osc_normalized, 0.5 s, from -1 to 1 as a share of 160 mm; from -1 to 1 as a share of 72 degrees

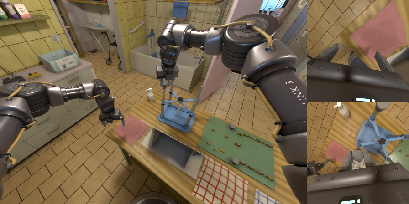R 673 -98 331, 19 2 -98, 11 -99 0, 30. L 563 227 107, 0 0 -100, 0 -100 0, 110. Base. Camera 132 -4 729, 71 -3 -71, -5 -100 0

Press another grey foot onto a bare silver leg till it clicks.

[0.003, 0.007, -0.115, -0.002, 0.005, -0.003, 0.49, 0.000, 0.000, 0.000, 0.000, 0.000, 0.000, -1.00, 0.000, 0.000, 0.000]
